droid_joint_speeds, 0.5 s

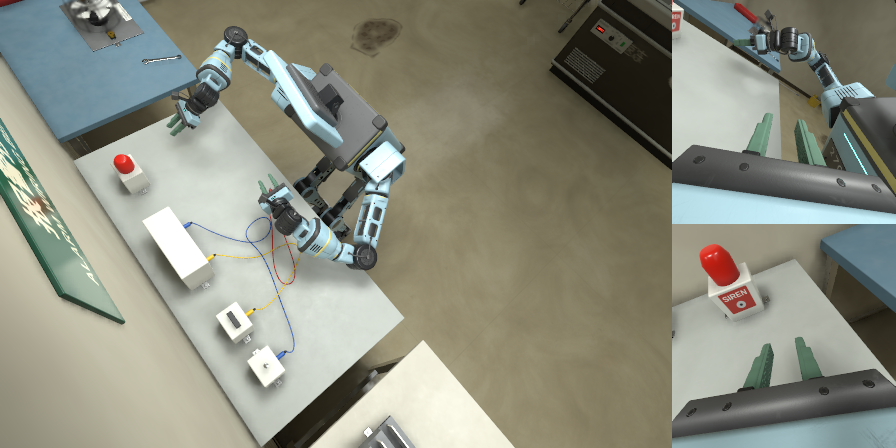R joints -18 104 59 120 -127 62 66, 592 -425 929, 77 -18 -61, -22 -98 1, 32. L joints 105 40 -52 107 -46 60 -23, 461 30 1016, -24 -94 -23, -91 14 40, 32. Torso joints 268. Base. Camera 846 630 2186, -37 -24 -90, -75 64 13

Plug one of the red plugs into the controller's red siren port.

[0.00, 0.00, 0.00, 0.00, 0.00, 0.00, 0.00, 0.71, 0.04, -0.04, -0.18, -0.02, -0.43, 0.61, -0.74, 0.71, 0.000, 0.000, 0.000, 0.000]
